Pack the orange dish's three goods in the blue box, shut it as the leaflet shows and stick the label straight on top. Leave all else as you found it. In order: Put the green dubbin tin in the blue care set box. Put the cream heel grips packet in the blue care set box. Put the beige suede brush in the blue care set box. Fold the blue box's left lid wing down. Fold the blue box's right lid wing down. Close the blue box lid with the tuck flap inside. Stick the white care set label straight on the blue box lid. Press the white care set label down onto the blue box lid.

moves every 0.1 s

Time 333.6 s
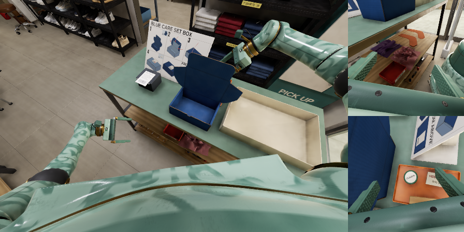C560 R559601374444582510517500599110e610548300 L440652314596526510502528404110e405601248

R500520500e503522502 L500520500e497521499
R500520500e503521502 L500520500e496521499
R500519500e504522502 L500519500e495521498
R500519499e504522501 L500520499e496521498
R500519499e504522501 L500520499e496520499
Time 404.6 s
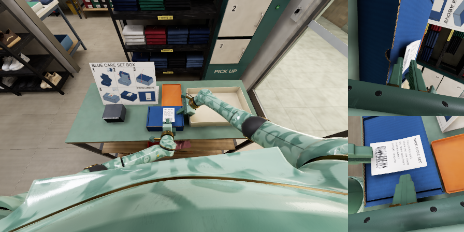C560 R505665349435576499498499600000e572595292 L490662334498547588499412547013e433609252

L501498488
L500498489e496501495
L500500493
hold
L500500501
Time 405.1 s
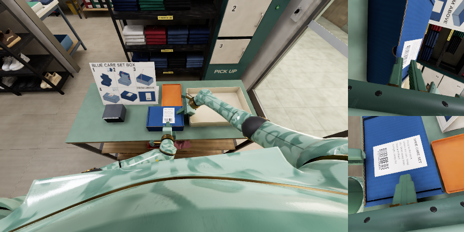C560 R505665349435576499498499600000e572595292 L491662329498547588499412547013e432610249

hold
hold
hold
L499497512496500500494
L499494524493500500487
L500494532491500499500
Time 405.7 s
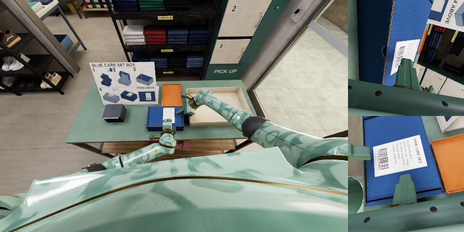C560 R505665349435576499498499600000e572595292 L491660336498553585499415553000e432609253

L499497537489500499500
L499499541488500500500
L499502540489500500500
L499504536491500499500e515482533
L499507530492500499500e515482529
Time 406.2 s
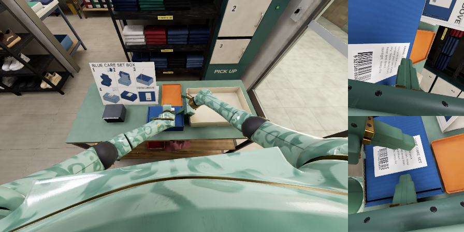C560 R505665349435576499498499600000e572595292 L490661357498568573498427568000e439601270

L499510519495500500500
L500512506498500500500
L500508500
hold
hold
R500505499499500499500
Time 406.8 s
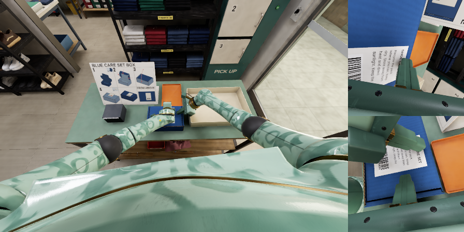C560 R505665350435576499498499600000e572595292 L490664361498570571498429570000e443598275

L500503497
L500503487
L501503475
L500504470
L500504469
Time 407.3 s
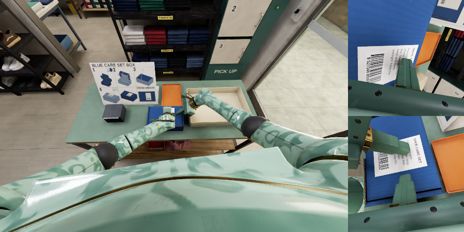C560 R505665350435576499498500600000e572595292 L490665351498570572498428570000e439602269

L500504469
L500504470
L500504470
L500504471
L499503481
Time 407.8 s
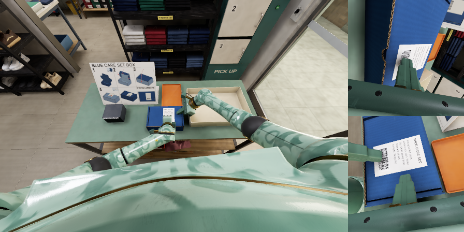C560 R505665350435576499498500600000e572595292 L491665337499570572498428570000e434607258

L500503491
L500504497
L500505498
hold
hold
R501494499 L499493497e494500501
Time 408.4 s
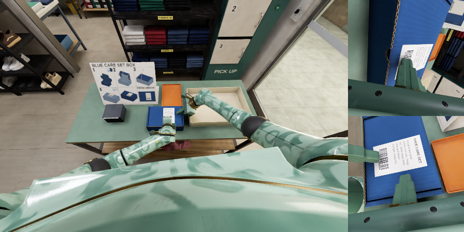C560 R505665350435576499498500600000e572595292 L491665336498570572498428570000e434607257

R503483498500500499516 L496482496498500500516
R514476495 L485476495
R527477490500500500529 L473477489500500500526
R536479488 L465479486
R539482487500500500519 L462482486500500500519
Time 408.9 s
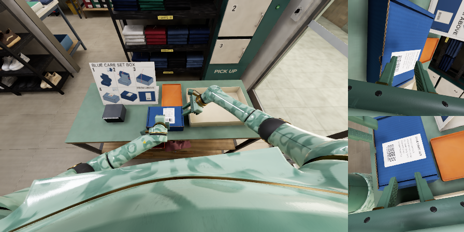C560 R515654346436577499498500600035e588593287 L480654331499571570498430571035e421607252

R540483487 L460483487
R539483487500499501516 L460484486501499500516e461489485
R537484488 L463484486
R533485490 L467486487
R520491493499500500500 L480492493500500501500
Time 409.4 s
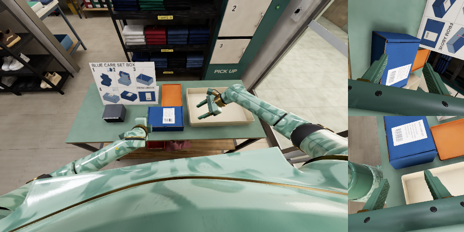C560 R536646339436577499498499600070e607586279 L460645324499571571498429571070e401601244

hold
L499500500
hold
hold
hold
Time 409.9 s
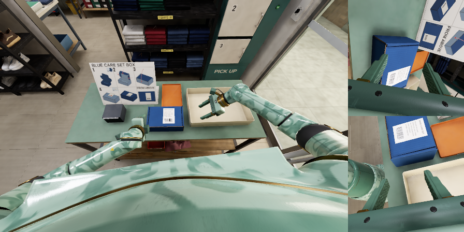C560 R537645338436577499498500600070e608585278 L458645323498571571498429571070e400601243

hold
hold
hold
hold
L500499500
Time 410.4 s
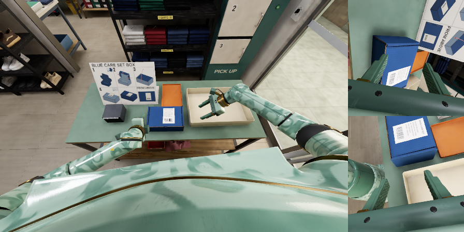C560 R537645338436577499498500600070e608585278 L458645323498571571498429571070e400601243

hold
hold
hold
hold
hold
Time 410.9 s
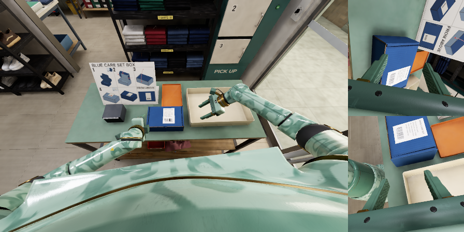C560 R537645338436577499498500600070e608585278 L458645323498571571498429571070e400601243

done
